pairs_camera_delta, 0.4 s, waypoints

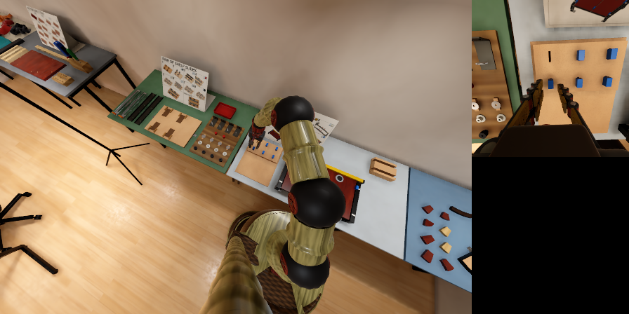R 128 -81 1098, 0 40 92, 90 41 -17, 34. Base. Camera 1052, 0 -40 -92

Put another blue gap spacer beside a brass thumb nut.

position x=+1 y=+12 z=+28 rotation rx=-0.1 ry=-0.2 rz=-0.5 | base forward=+0 left=+0 turn_left=+0.0
